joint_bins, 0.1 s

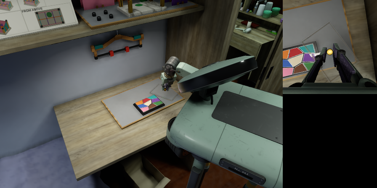R joints 116 101 -70 115 -86 89 40, 515 -403 98, 25 -23 -94, -62 -78 2, 18. Torso joints 588. Base. Camera 41 593 943, 43 -64 -63, -84 -54 -2

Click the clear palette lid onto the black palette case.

125 124 131 129 136 130 103 19 128 128 128 128
